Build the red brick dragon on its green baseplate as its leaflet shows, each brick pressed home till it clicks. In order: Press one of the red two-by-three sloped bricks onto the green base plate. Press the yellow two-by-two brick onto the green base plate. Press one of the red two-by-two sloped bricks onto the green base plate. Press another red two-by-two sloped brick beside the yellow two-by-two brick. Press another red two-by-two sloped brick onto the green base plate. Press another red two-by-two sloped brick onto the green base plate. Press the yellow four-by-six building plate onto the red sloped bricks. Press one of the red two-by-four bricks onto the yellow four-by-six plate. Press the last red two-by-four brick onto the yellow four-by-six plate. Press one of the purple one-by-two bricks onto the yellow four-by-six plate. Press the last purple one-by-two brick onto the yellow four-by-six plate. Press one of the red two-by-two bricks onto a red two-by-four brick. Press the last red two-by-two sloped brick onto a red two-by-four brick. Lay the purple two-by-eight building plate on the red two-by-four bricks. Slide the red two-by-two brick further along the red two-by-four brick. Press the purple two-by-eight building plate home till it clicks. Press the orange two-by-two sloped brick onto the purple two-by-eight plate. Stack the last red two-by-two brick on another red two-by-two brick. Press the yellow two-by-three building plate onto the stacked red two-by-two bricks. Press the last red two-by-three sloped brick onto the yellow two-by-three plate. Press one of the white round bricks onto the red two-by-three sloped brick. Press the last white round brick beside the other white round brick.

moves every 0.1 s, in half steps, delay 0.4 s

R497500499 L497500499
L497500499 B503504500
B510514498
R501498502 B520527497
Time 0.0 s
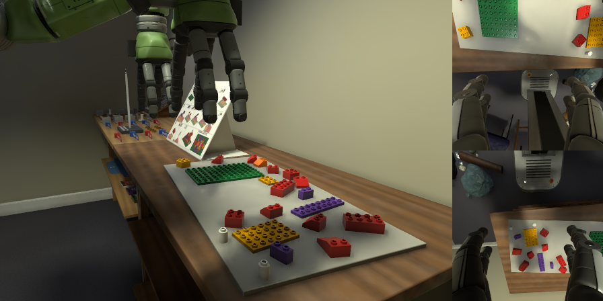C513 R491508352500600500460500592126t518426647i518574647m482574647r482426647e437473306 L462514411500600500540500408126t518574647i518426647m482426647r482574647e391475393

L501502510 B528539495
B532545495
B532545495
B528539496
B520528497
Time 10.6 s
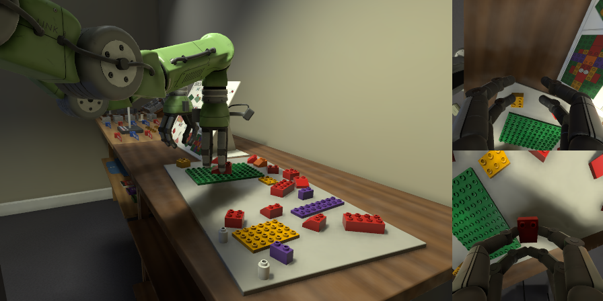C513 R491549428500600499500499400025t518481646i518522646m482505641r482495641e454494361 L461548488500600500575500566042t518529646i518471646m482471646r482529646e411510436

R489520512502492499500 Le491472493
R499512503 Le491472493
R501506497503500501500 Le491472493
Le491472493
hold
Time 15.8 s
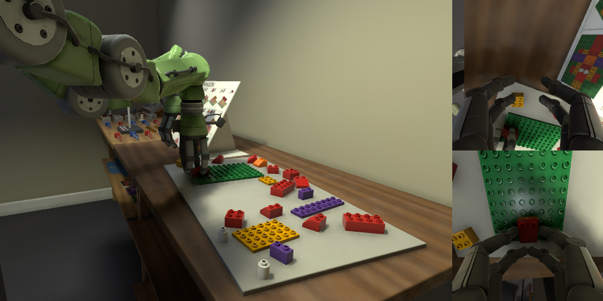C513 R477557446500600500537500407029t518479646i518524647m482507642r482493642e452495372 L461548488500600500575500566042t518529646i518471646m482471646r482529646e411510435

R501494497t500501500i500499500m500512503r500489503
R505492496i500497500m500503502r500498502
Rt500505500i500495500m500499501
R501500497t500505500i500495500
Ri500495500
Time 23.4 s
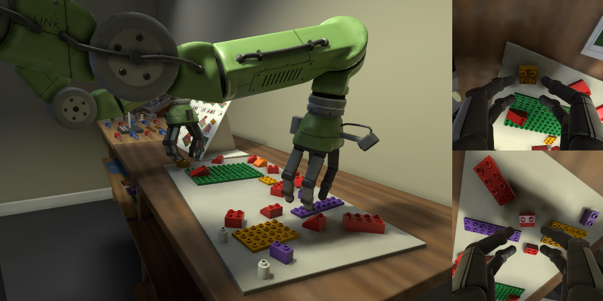C513 R536550379489599509436500423042t518471647i518529647m482529646r482471647e470493346 L469555470509599489575500566042t518529646i518471646m482471646r482529646e407515430

Lt500496500i500504500m500504500r500496500
Lt500498500
Lt500490497i500516495m500515495r500485495
L499494498t500481492i500528488m500527488r500473488
L502478499t500478491i500531486m500527487r500473487
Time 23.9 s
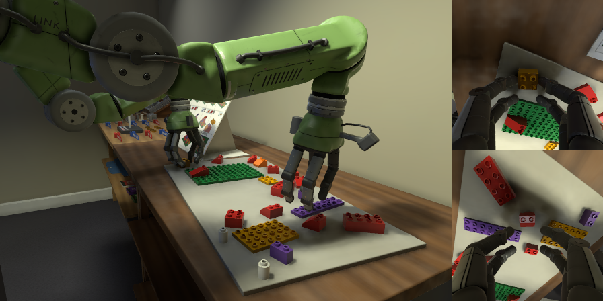C513 R536550379489599509436500423042t518471647i518529647m482529646r482471647e470493346 L469558470509599490575500566031t518524646i518476646m482476646r482524646e406517429

L509460497t500479492i500528488m500516493r500484493
L542452487500508500500t500483494i500523491m500506498r500494498
L581454478500516500500t500482494i500525491m500508498r500492498
L609466472500522500500t500476490i500533484m500516492r500484492
L620478469500522500500t500475489i500535483m500518490r500482490
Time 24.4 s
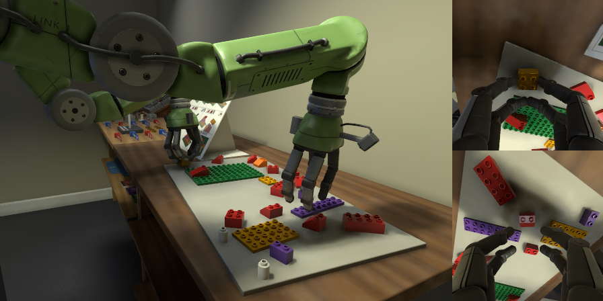C513 R536550379489599509436500423042t518471647i518529647m482529646r482471647e470493346 L469556470509599490575500566025t518521646i518479646m482495640r482505640e406516429

L622490468499524498500t500474488i500537481m500519489r500481489
Re500502500 L620500469499524498500i500537482e589468520
L610510470499522498500
L594518473501518497500
L562528483501512496500
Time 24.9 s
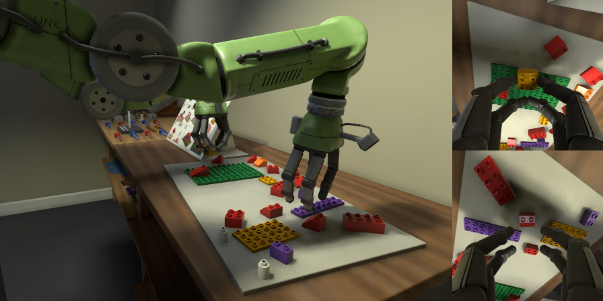C513 R536550379489599509436500423042t518471647i518529647m482529646r482471647e470493346 L493547464506599488585501553025t518520646i518479646m482495641r482505641e422511437

L533532491
L509526497
L502514499
hold
L498500501
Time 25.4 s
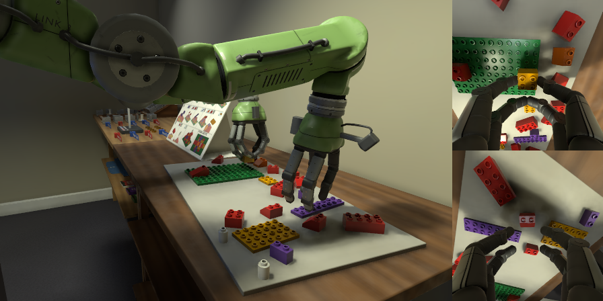C513 R536550379489599509436500423042t518471647i518529647m482529646r482471647e470494346 L517552457504599487592501539025t518520646i518479646m482495641r482505641e442505440

hold
hold
L497498499500502500500
hold
L497498499500500500500
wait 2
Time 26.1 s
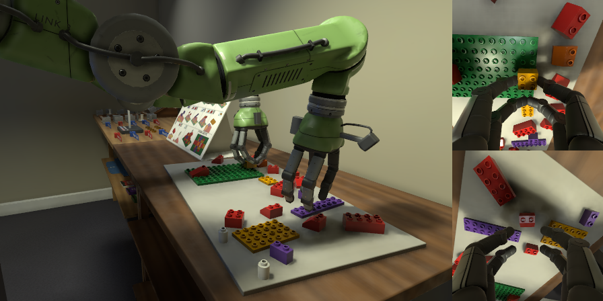C513 R536550379489599509436500423042t518471647i518529647m482529646r482471647e470494346 L518555457506599487592500539025t518520646i518479646m482495641r482505641e442506440

L496502501
L495502504
L496504501
L497504499
L499504496
L499502496
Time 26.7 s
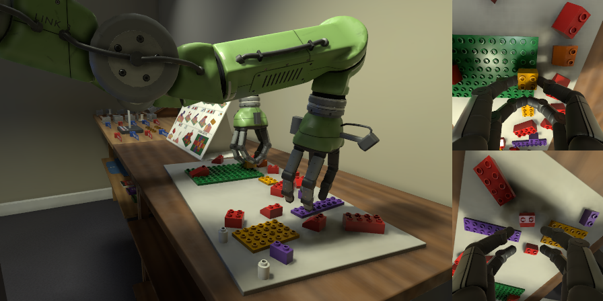C513 R536550379489599509436500423042t518471647i518529647m482529646r482471647e470494346 L517555457506599487592500539025t518520646i518479646m482495641r482505641e442506440

L499504498500498500500
L497510499
L496516499
L493524498
L492530496
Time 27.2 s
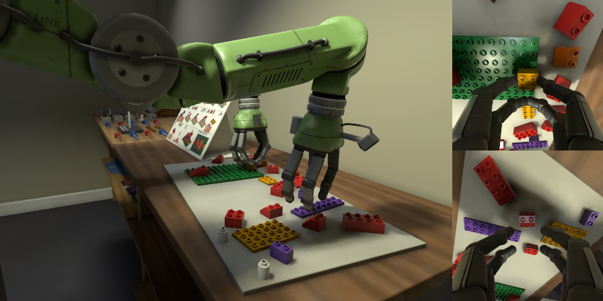C513 R536550379489599509436500423042t518471647i518529647m482529646r482471647e470494346 L517556457506599487592500539025t518520646i518479646m482495641r482505641e442506440

L490534497
L490534497
L490528497
L493520498
L496510499
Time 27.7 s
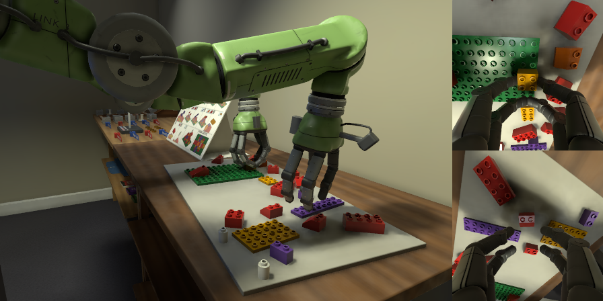C513 R536550379489599509436500423042t518471647i518529647m482529646r482471647e470494346 L517558457506599488592499539025t518520646i518479646m482495641r482505641e441507440

L496502499
L496496499
hold
L498498501
hold
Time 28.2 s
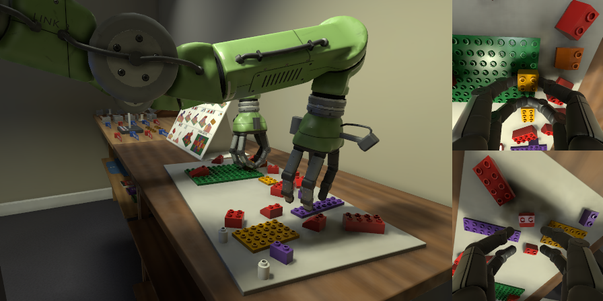C513 R536550379489599509436500423042t518471647i518529647m482529646r482471647e471494346 L517558457506599489592499540025t518520646i518480645m482495641r482505641e442507440

hold
L497496499t500480492i500528488m500514492r500486492
L497494499t500493498i500510497m500505498r500495498
Lt500501500i500500501m500499500r500501500
L498496501t500501500i500499500m500499500r500501500
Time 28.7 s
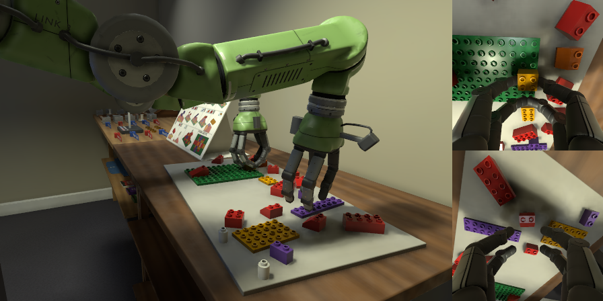C513 R536550379489599509436500423042t518471647i518529647m482529646r482471647e470494346 L517558457505599487592500539025t518520646i518479646m482495641r482505641e442507440

L498496501t500501500i500499500m500499500r500501500
R497500499 L498492501t500501500i500498500m500498500r500502500
R499512498 L497478499500498500500t500505499i500495499m500492501r500508501
R501526496 L496462499500490500500t500503499i500498499m500490502r500510502
R499532496 L489460500499470504500t500504500i500496500m500486503r500514503
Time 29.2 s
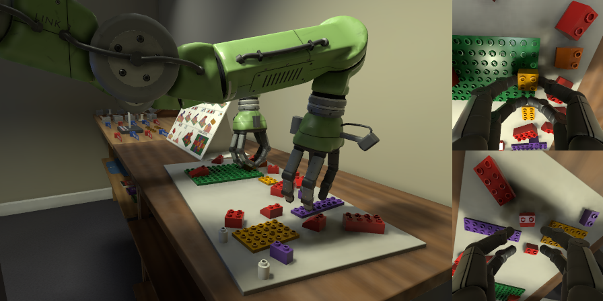C513 R536550379489599509436500423042t518471647i518529647m482529646r482471647e470494346 L517557457506599487592500539028t518522646i518478647m482493642r482507642e441507440

R497530499t500504500i500497500m500498500r500503500 L482466502499448509500t500501500i500499500m500488503r500512503
R498524501t500506500i500495500m500496500r500505500 L476474504497432510500t500501501m500490503r500509503
R498516501t500506500i500495500m500496500 L472480505497424510500r500506502
R499508498t500506500i500495500m500496500r500505500 L471486508498420511500
Ri500495500m500496500r500504500 L472488510500420511500m500498500
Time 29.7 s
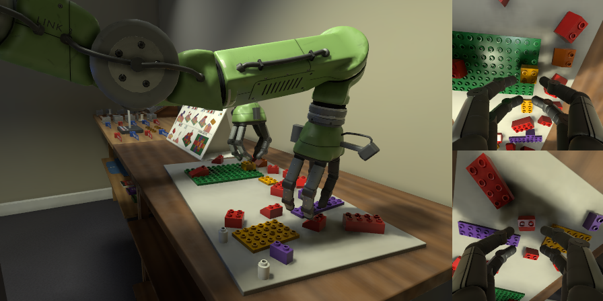C513 R536554378489599509436500423042t518471647i518529647m482529646r482471647e470496346 L516551457506599488588501548037t518527646i518474646m482483644r482517644e441505440

Rm500496501 L470490511500420511500
Rt500505498i500494498m500496499r500505498 L470492512499420509500m500499500r500501500
R498498501t500513495i500483494m500485495r500515494 L469494515499420509500
R498494501t500517493i500478491m500481492r500520492 L470494517499420509500
R497478503t500513496i500482494m500488496r500512496 L468494518499420509500
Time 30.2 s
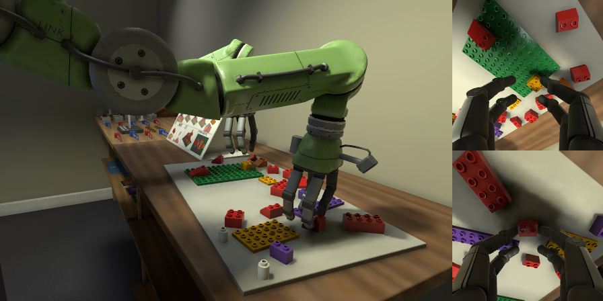C513 R536558378489599509436500423029t518478647i518524647m482524646r482478647e470497346 L510546459505599490538508592038t518528647i518473646m482474646r482526647e438507439

R493462509500502500500t500511497i500484495m500498500r500502500 L468496518499422509500
R475456536500506500500t500508498i500488497m500506503r500494503 L467496522498420507500
R455458566500512500500t500510497i500486496m500503502r500497502 L466496525500420506500
R441466591500514500500t500517493i500475490m500492496r500508496 L465496527501420508500
R434474602500516500500t500526488i500464482m500479488r500521488 L467496526500420506500
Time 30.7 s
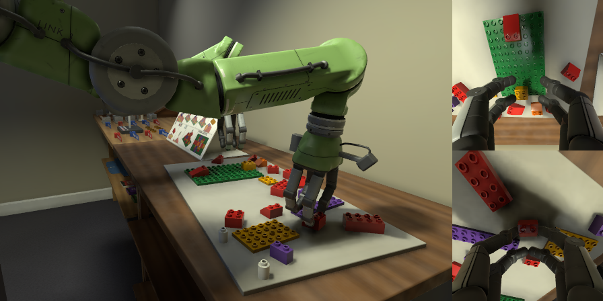C513 R536557379489599509436500423026t518480646i518522646m482508641r482494640e470497346 L502544463504600492466509594038t518528647i518473646m482473646r482527647e433509439

R433482604500518500500i500464482m500480489 L466498529500420506500
R434486603501518502500t500527488i500462482m500482491r500518491 L466500529500420506500
R434490603503518501500r500517491 L464500532500420506500
R433494604503518501500i500462481 L464500532501420504500
R433494604503516501500 L463500534501418504500
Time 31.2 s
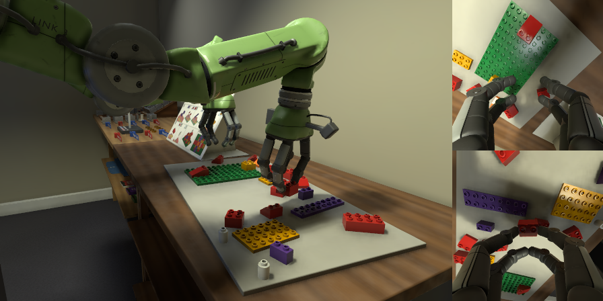C513 R527548394491599510430500428026t518480647i518522646m482508642r482494641e465496350 L494543469503600494416506554038t518528647i518473646m482473646r482527647e428509440

R433496604500516500500 L462500537501418504500
R433500604500518500500 L463500538502420506500
R434502603502518499500 L463500540501420504500
R434506603503518501500 L461502541501420504500
R436510601503516501500 L459504542503420503500
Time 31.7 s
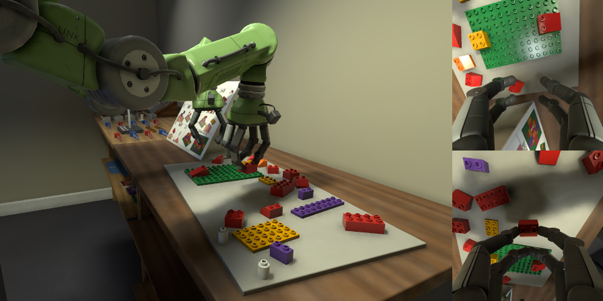C513 R508545424492599511419500442025t518481646i518522646m482506641r482496641e462497360 L485544479502600496403501477038t518528647i518473646m482473646r482527647e424509441

R442516590503516501500 L460506544503420503500
R452522574504514499500 L461508545503422503500
R471532544 L467512539503432501500
R489536517 L474514528503448501500
R500528500 L486508513503472501500
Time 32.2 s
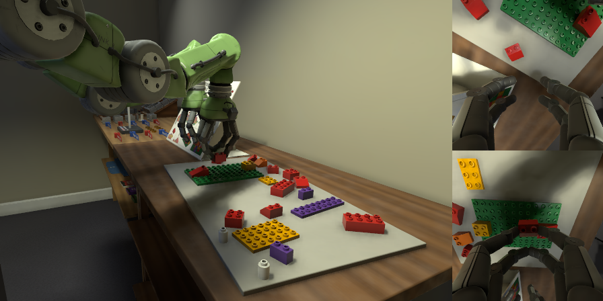C513 R491547452494599511411499455025t518481646i518522646m482506641r482496641e460496376 L475545490501600498443499418038t518528647i518473646m482473646r482527647e421509443

R501514496
R501504496
R501500497500500500500
hold
L499498498500500500500
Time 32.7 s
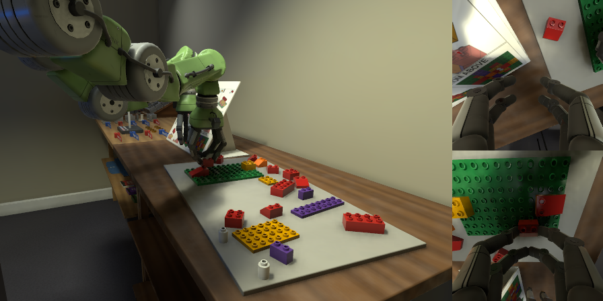C513 R484554463495599512408500461025t518482646i518522646m482506641r482496641e459497383 L467548499500600499492499400038t518528647i518473646m482473646r482527647e419513445

L499498498
hold
R499498496
hold
hold
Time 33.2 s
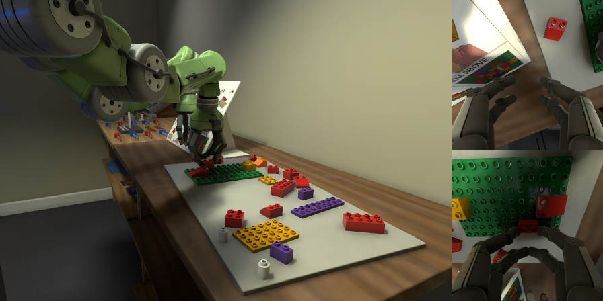C513 R484555463495599512408500461025t518482646i518522646m482506641r482496641e459497383 L467548499500600500493500400038t518528647i518473646m482473646r482527647e420513445

R504500494
R507502489
R505502490
R502502495
R499502498
R499502498
R497502499
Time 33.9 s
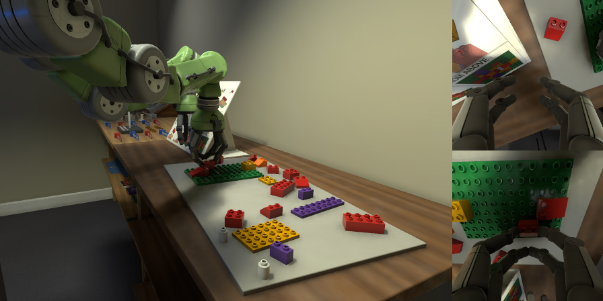C513 R485555462495599512408500461025t518482646i518522646m482506641r482496641e459497382 L467548499500600500492500400038t518528647i518473646m482473646r482527647e420513445

R497504499
R497506497
R499510496
R496518495
R495528491
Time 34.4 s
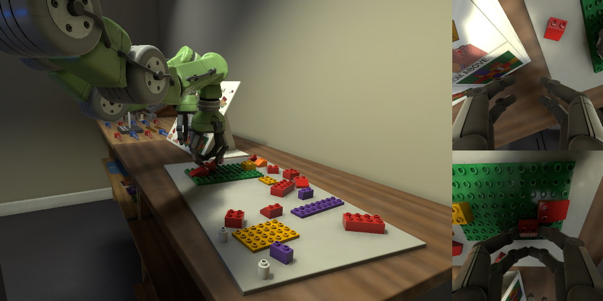C513 R485556461495599512408500461025t518482646i518522646m482506641r482496641e459497382 L467548499500600500492500400038t518528647i518473646m482473646r482527647e420513445

R492534490
R492538488
R492540488
R492538488
R494528489i500463483m500482490
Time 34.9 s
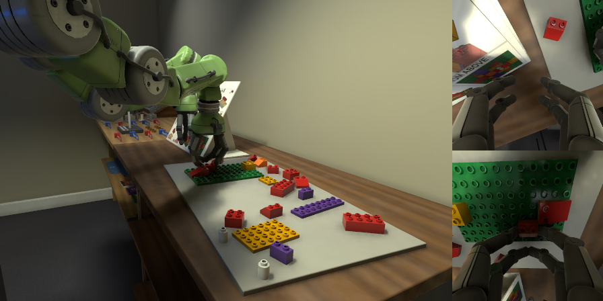C513 R485557461496599513408501461025t518481646i518522646m482506641r482496641e459498382 L467548499500600500492500400038t518528647i518473646m482473646r482527647e420513445

R497518492
R498508494
R499502496
R499502496
hold
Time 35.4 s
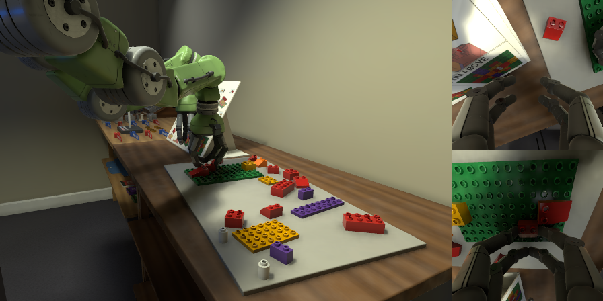C513 R485558461497599513408502461024t518481646i518521645m482506641r482496641e459498382 L467548499500600500492500400038t518528647i518473646m482473646r482527647e420513446

hold
R499500496t500514495i500480493m500491495r500509495
Rt500501500i500499500m500499500r500501500
R499498496t500499500i500501500m500501500r500499500
Rt500499500i500501500m500501500r500499500
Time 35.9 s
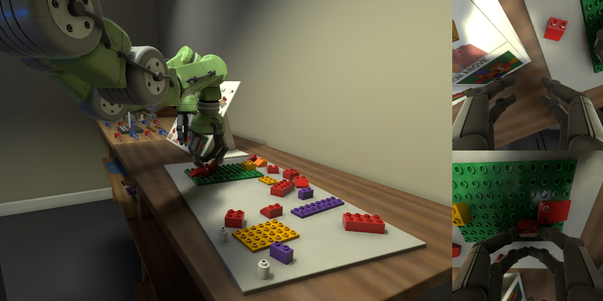C513 R485557461495599512408500461025t518481646i518522646m482506641r482496641e459498382 L467548499500600500492500400038t518528647i518473646m482473646r482527647e420513445

Rt500499500i500501500m500502500r500498500
R499494496t500498500i500502500m500502500r500498500
R500474494t500492500i500508500m500513503r500486503
R505456483t500497499i500502500m500509503r500489503 L502498495500502500500
R518452449497500499500t500494500i500506500m500514503r500484504 L517494477502508499500
R530456411496498499500t500498500i500502500m500511502r500488503 L539490453506518500500
R539466387495496498500i500501500r500490502 L561488426509528501500
R542476377495494498500i500498500m500506501 L578488409511536502500
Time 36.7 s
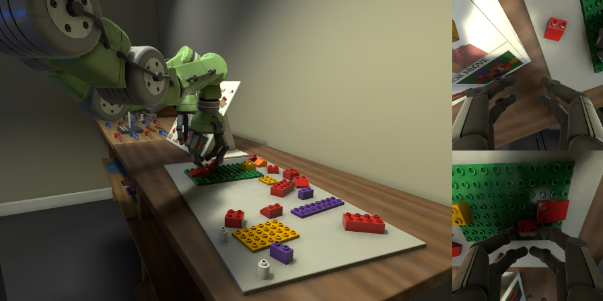C513 R485556461495599512408500461032t518477647i518525647m482510642r482492641e459498381 L468548499500600500492500400038t518528647i518473646m482473646r482527647e420513445

R541486375495494498500i500498500 L585490405512540504500
R542490377493494498500r500498500 L590492405512542504500
R544494377493494498500 L590496405510542505500
R544496377493494498500 L593494408511544507500
R543498375492496496500 L594496410512546509500
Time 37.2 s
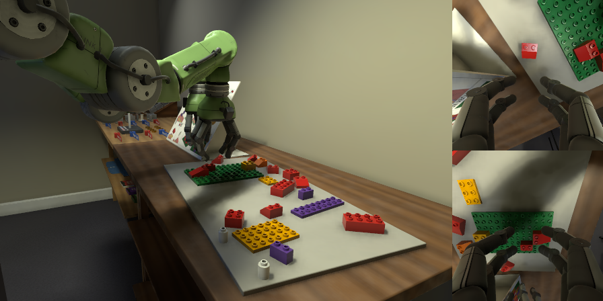C513 R493545439496599510409501459043t518471647i518530647m482527646r482473646e458500367 L479546486499600506474505404038t518528647i518473646m482473646r482527647e422513440

R543500375492496496500 L596494411513548508500
R543504375493494498500 L597496413514550510500
R542506377493494498500 L601496418513552512500
R540508384493496498500e483488470 L605498423513554514500
R536512396493496498500 L606502427514556516500
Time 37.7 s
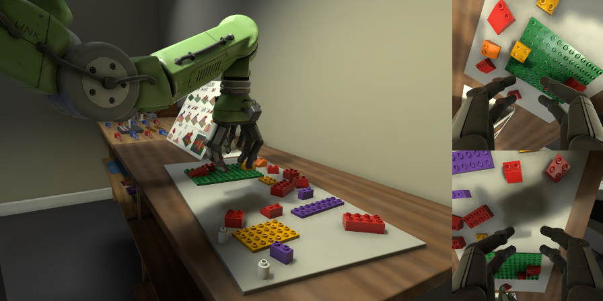C513 R503543411497600507411501455042t518471647i518529647m482529646r482471646e454500349 L501545464497599516442512420038t518528647i518473646m482473646r482527647e435511434

R527516419493496498500 L598504436512554517500
R516518443 L590506449510548518500e583414465
R507512472 L568512465509538514500e569420472
R501504491 L544516480505526509500e547440482
L519516493501514502500e523476492
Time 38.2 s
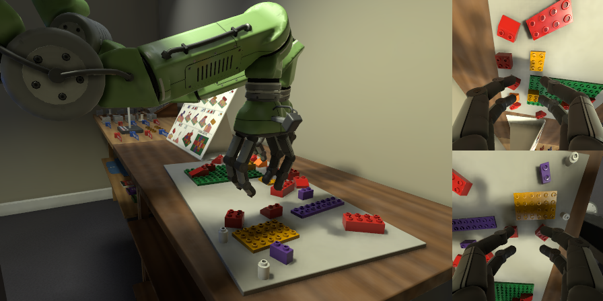C513 R515545377499600502413500451042t518471647i518529647m482529646r482471646e449498340 L530545441495595532409509461038t518528647i518473646m482473646r482527647e457501424

L505508502
hold
hold
L498498501500500500500
hold
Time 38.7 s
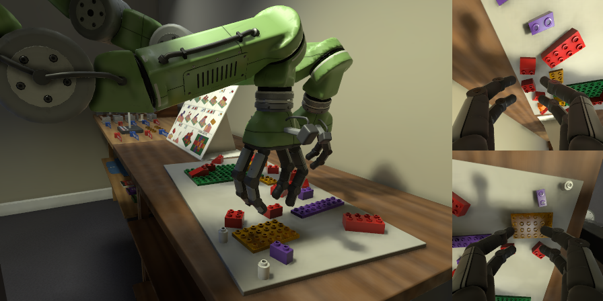C513 R517548369499600500413500450042t518471647i518529647m482529646r482471646e448499338 L546548432495591541401499489038t518528647i518473646m482473646r482527647e473484417

hold
hold
R498498501
L495498504
R497498503
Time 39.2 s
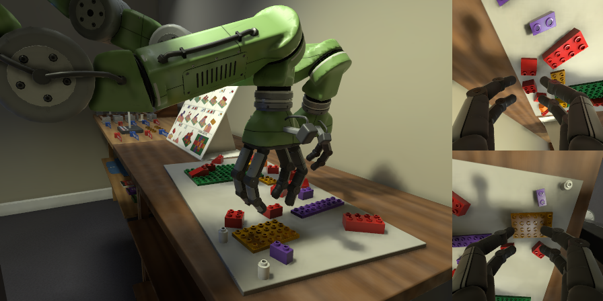C513 R517548370500600500413500450042t518471647i518529647m482529646r482471646e448498338 L546549432496591540401500490038t518528647i518473646m482473646r482527647e472484417

hold
hold
hold
L498514505
L498528507500502500500
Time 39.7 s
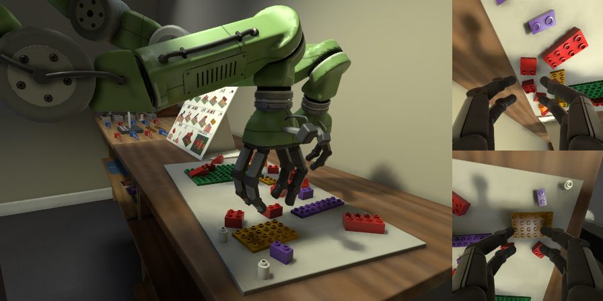C513 R517548370500600500413500450042t518471647i518529647m482529646r482471646e448498338 L546549433495591540401500490038t518528647i518473646m482473646r482527647e472485417

L498536505
L499530503t500497500i500502500m500502500r500497500
L496524501t500495500i500504500m500505500r500495500
L496514501501500497500t500495500
L494508500t500495500i500504500m500505500r500495500
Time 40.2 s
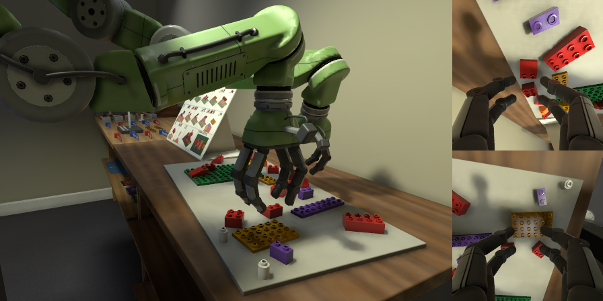C513 R517548370500600500413500450042t518471647i518529647m482529646r482471646e448498338 L546553434495591540400499491038t518528647i518473646m482473646r482527647e473485417

Lt500499500i500500501m500501500r500499500
Lt500491497i500513496m500513496r500487496
Lt500483493i500525490m500524490r500476490
L496498501t500481492i500528488m500525489r500474488
L496494501t500482494i500525491m500514494r500485494
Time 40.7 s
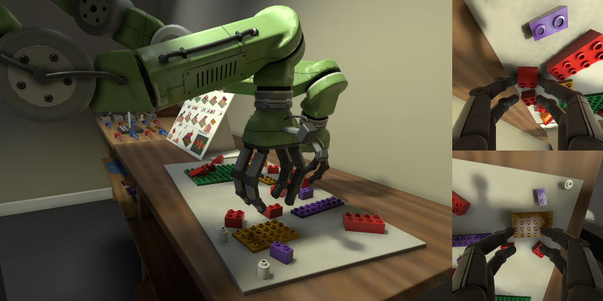C513 R517548370500600500413500450042t518471647i518529647m482529646r482471646e448498338 L546558434496591541400500491030t518522647i518476646m482478646r482522647e473484417

L494478500t500486496i500519494m500503500r500497500
L489462504t500489497i500515496m500499502r500501502
L464452517500492500500t500493498i500512497m500496502r500504502
L435452531500484500500t500491497i500514496m500498501r500502501
L409464542500480500500t500483493i500525490m500510495r500491495
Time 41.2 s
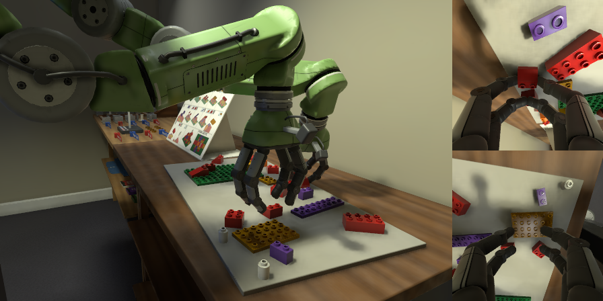C513 R517548370500600500413500450042t518471647i518529647m482529646r482471646e448498338 L546557434496591541400500491026t518520646i518478646m482494641r482505641e473485417

L396478549501478502500t500475488i500536482m500521488r500479488
L391492551501476502500
L394502550501476502500t500474488i500537482m500519489r500480489
L406514546501478504500
L422522538501480504500
